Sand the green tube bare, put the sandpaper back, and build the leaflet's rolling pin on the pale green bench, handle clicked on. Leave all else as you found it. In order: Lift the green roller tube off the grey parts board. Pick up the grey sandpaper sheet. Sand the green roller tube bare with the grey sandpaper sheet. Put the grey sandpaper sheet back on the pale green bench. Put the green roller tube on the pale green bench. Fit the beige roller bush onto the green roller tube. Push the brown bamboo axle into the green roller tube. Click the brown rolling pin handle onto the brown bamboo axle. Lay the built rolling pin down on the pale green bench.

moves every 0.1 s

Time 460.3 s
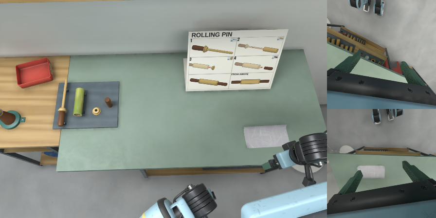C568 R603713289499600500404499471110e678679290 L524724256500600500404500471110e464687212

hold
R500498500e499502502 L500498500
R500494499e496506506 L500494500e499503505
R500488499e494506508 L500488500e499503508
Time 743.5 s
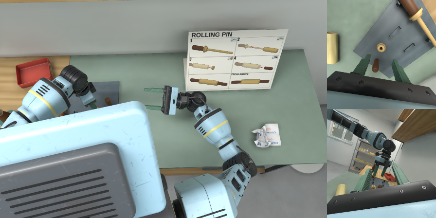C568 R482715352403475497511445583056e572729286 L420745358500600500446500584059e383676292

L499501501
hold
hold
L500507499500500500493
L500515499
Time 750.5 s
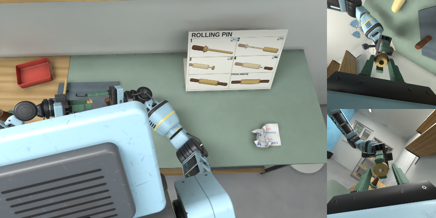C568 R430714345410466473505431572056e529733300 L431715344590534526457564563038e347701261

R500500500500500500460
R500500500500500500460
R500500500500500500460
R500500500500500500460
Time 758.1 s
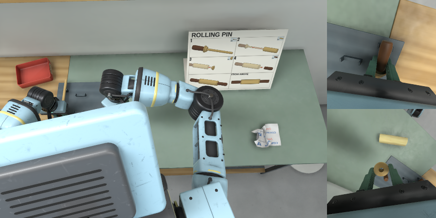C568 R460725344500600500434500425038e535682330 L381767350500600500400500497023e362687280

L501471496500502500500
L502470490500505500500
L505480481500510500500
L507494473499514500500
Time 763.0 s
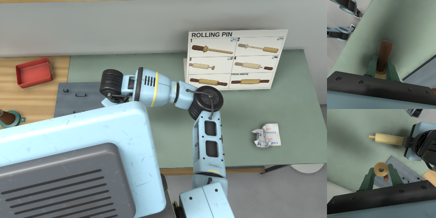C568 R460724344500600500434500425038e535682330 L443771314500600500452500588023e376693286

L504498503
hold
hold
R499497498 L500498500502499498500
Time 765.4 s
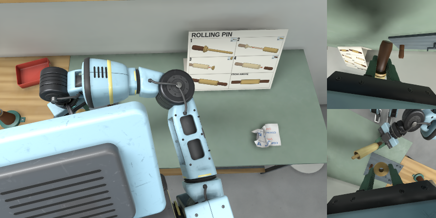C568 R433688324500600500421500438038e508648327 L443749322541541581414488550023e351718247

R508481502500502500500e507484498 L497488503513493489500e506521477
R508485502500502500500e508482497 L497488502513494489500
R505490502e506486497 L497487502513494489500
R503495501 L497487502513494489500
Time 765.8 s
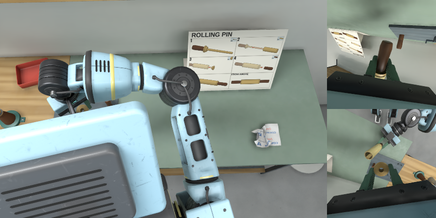C568 R436682325500600500420500440038e511642326 L442743323538518591408494539023e354727237

L496489502512494490500
L497491501509495492500
L498494500506497495500
L499497500
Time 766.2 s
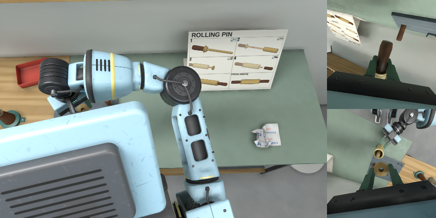C568 R436681325500600500420500440038e511642326 L441740324533501594406500533023e359734230

hold
L500499500501500500500
hold
hold
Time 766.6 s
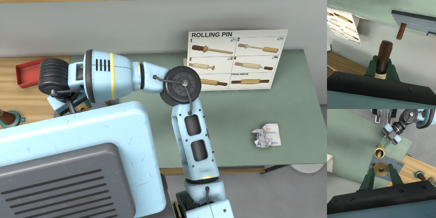C568 R436681325500600500420500440038e511642326 L441739324533500595405500533023e359734230

R502504497
R505510494499500500500
R508516491
R510519490499500500500
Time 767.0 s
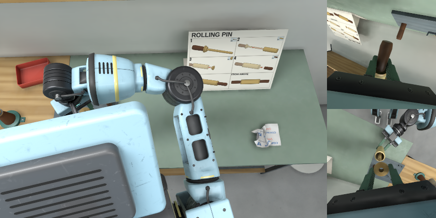C568 R438685323500600499420500440038e513644327 L441739324533500595405500533023e359734230

R507518493499500500500
R503514496
R501510499 L500500500
R500507500
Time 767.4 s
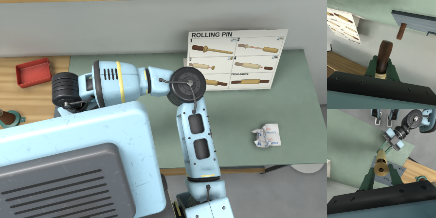C568 R440691321500600499420499440038e515647328 L441739324533500595405500533023e360734230

hold
hold
hold
R500503500
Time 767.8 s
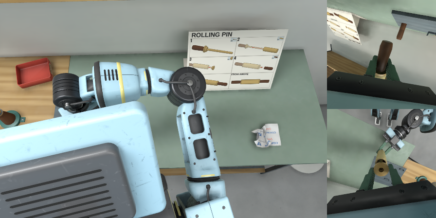C568 R440693321500600499420499440038e515648328 L441739324533500595405500533023e360734230

R500507500
R500513500
R500516500
R500514500
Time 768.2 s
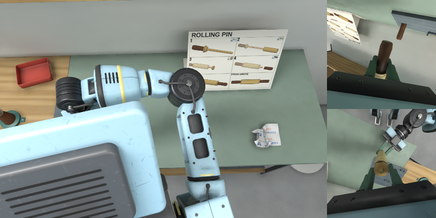C568 R440698321500600499420499440038e516650329 L441739324533500595405500533023e360734230

R500509499500500500514
hold
R500501500
hold
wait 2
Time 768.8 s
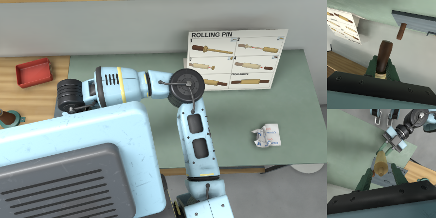C568 R440700321500600498420499440052e516651329 L441739324533500595405500533023e360734230

R500491500
R500481500
R500468501
R500460504
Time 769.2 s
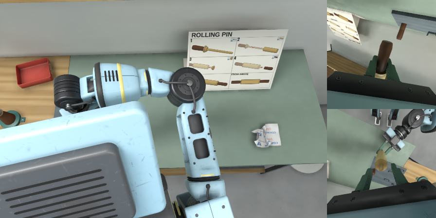C568 R440692321500600499420499440052e515648328 L441739324533500595405500533023e360734230

R499467514
R498481525e496488496
R497498537e495499499
R496510546501500500500
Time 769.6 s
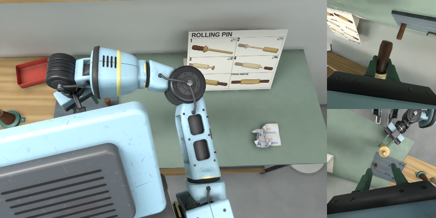C568 R439683329500600498420499440052e514643327 L441739324533500595405500533023e360734230

R496519548
R496522545502500500500
R497531537
R498539529
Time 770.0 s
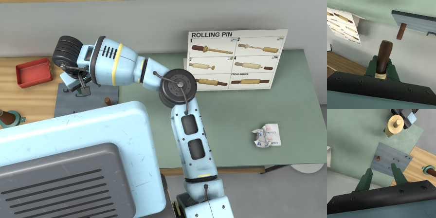C568 R437693350500600499420500440052e510650328 L441739324533500595405500533023e360734230

R498545524
R498547522
R498549521
R499548520
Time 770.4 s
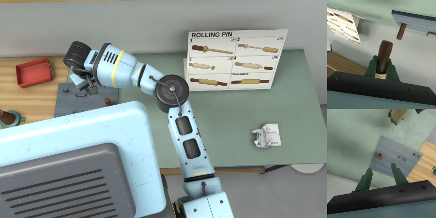C568 R436713360500600499420500440052e506661328 L441739324533500595405500533023e360734230

R499547518
R499547514
R499544509
R499540504
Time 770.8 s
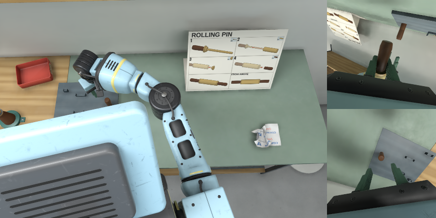C568 R436733366500600499420500440052e502672327 L441739324533500595405500533023e360734230

R499532501
R500521500
R500510500
hold
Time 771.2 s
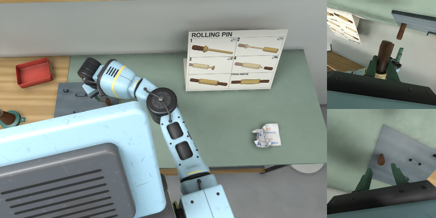C568 R436743366500600500420500440052e501677326 L441739324533500595405500533023e360734230

hold
R500507499
R501516499
R502526498
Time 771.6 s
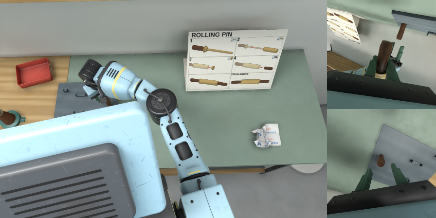C568 R436747366500600500420500440052e500679326 L441739324533500595405500533023e360734230

R501530498
R500529499
R501523500
R501516500
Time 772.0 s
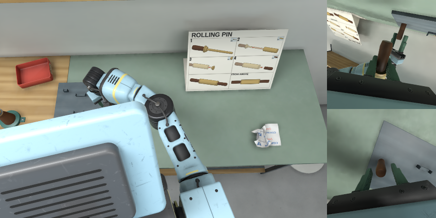C568 R436758366500600500420500440052e499685324 L441739324533500595405500533023e360734230

R500510500
R499505500
hold
hold
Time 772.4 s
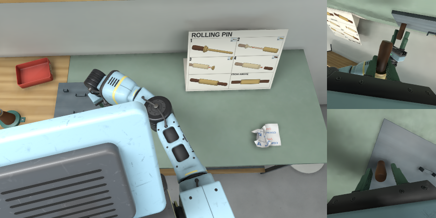C568 R436762366500600500420500440052e498687323 L441739324533500595405500533023e360734230

R501500500500500500460
R501500500500500500460
R500500500500500500460
R499500500500500500462
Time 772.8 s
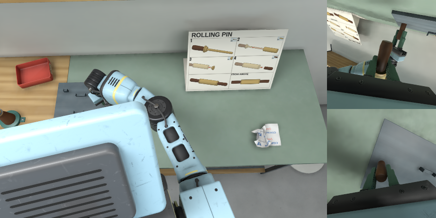C568 R437762366500600500420500440026e498687324 L441739324533500595405500533023e360734230

hold
hold
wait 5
R500491500
R500481500
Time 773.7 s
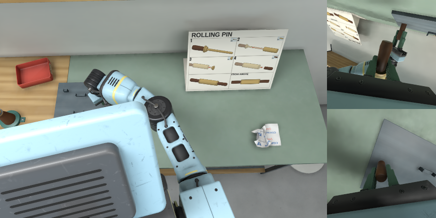C568 R436760366500600500420500440025e498686324 L441739324533500595405500533023e360734230

R501468500
R501459498
R500452495
R500451491
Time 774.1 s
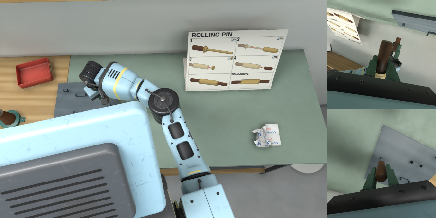C568 R436743365500600500420500440025e503677327 L441739324533500595405500533023e360734230

R500452489
R500452488
R500451486
R500452486
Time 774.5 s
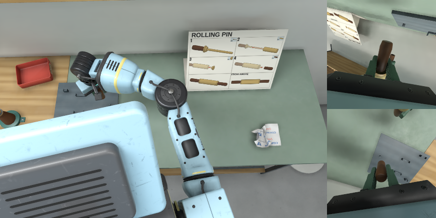C568 R436722360500600500420500440025e507666329 L441739324533500595405500533023e360734230

R500452485e505471499
R500452484
R500452483
R500454482499500500500
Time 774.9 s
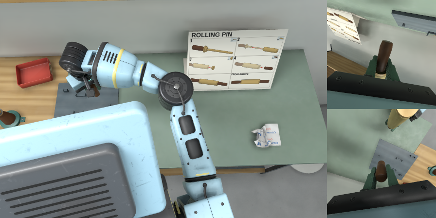C568 R436701353500600500420500440025e509654328 L441739324533500595405500533023e360734230

R500453482
R500454481499501500500
R499459475
R499468470499500500500
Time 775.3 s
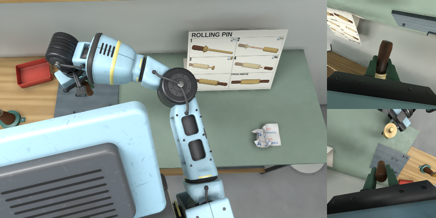C568 R437682344500600499420499440025e509644326 L441739324533500595405500533023e360734230

R500477463e504479494
R500485460e506477493
R500491466e504484495
R500496477e501494498
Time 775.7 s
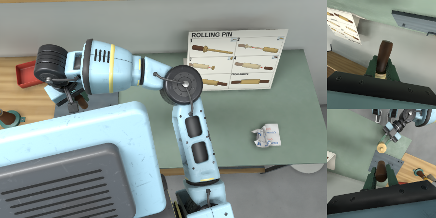C568 R436674328500600499420499440025e511636324 L441739324533500595405500533023e360734230

R500498489499500500500e500497499
hold
hold
R500499500
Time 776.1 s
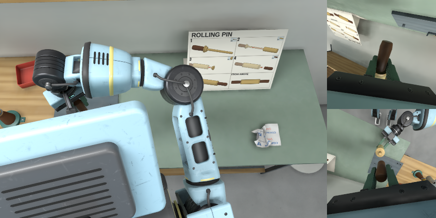C568 R436674325500600498420499440025e511635323 L441739324533500595405500533023e359734230

hold
hold
R501504498
R503509496
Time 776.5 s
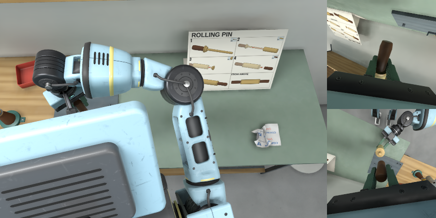C568 R437674325500600498420499440025e512635323 L441739324533500595405500533023e359734230

R506515493
R507519491
R506519492501500499500
R504518494
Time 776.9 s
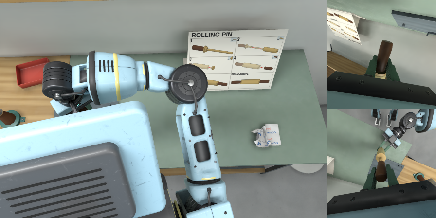C568 R439681321500600499420500440025e515638325 L441739324533500595405500533023e359734230

R502515496
R501512498
R501507500
R501505500
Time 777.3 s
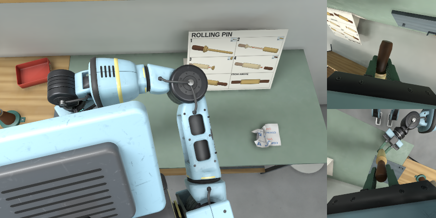C568 R440687320501600499420500440025e515641326 L441739324533500595405500533023e359734230

hold
hold
hold
R500507500
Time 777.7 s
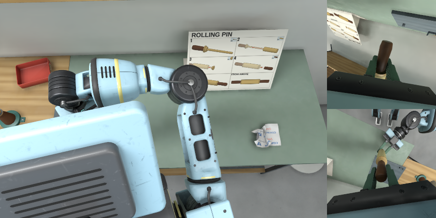C568 R440687320501600500420500440025e515641326 L441739324533500595405500533023e359734230

R500513500
R500515500
R500513500
R500511500
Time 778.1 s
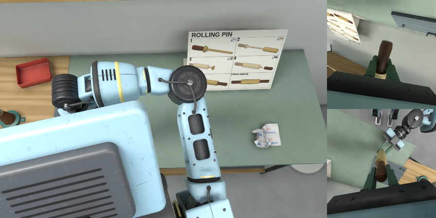C568 R440692321501600500420500440025e516644327 L441740324533500595405500533023e359734230

R501513499
R501512499
R501509500
R500503500
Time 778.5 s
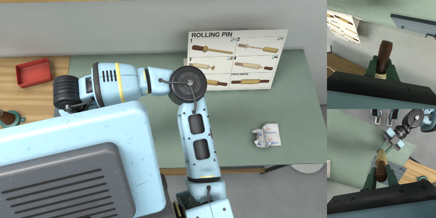C568 R440693321500600500420500440025e516644328 L441741324533501595405500533023e359734230

R500498499
R501495499
R501493499
R500495500
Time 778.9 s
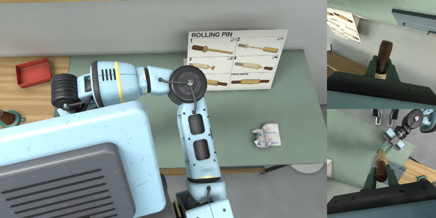C568 R440691320501600500420500440025e516643327 L441738324533499595405500533023e359734230

hold
hold
hold
R500501500e502497499
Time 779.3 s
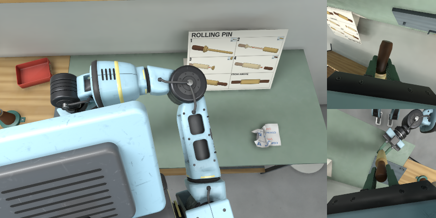C568 R440691320501600500420501440025e515643327 L441738324533499595405500533023e359734230

R500504500499500501527
hold
R500502500500500500500
hold
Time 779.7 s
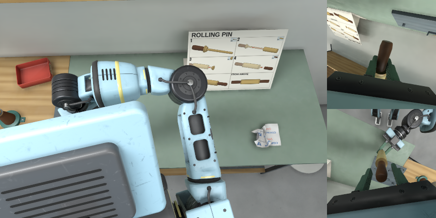C568 R440692321500600499420500440052e516643327 L441739324533500595405500533023e360734230

R500498499
R500491500
R500480500
R501466500
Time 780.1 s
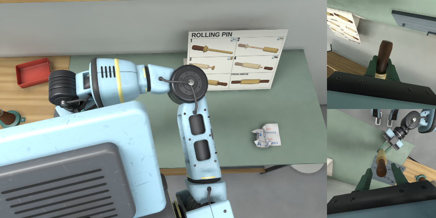C568 R440686320500600499420500440052e516641326 L441739324533500595405500533023e360734230

R503458501 L500500500499500500500
R512463503 L502503501496500502500
R524475505 L505506501492500503500
R539491508e536497502 L508508502487500505500
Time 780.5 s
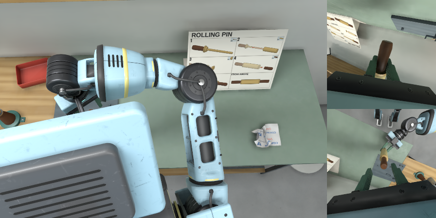C568 R447672322500600499420500440052e520635325 L442741324532509594405500532023e359733232

R549501510e548503503 L510511501484501506500
R553506510e551509502 L511512501484501507500
R554507510e551511499 L510512500483501507500
R553506510e551511495 L510511500483501507500
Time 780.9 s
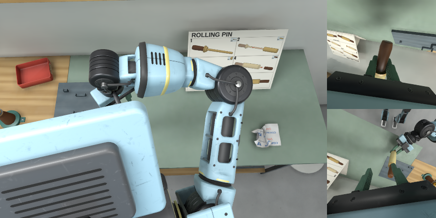C568 R470675327500600500420500440052e542637325 L446746325531536588406499534023e360729243

R552507510e549512492 L510512499483501506500
R552506510e548514489 L509511499484501506500
R553507509e546515486 L509512499484501507500
R552507509e543514483 L509511499483501507500
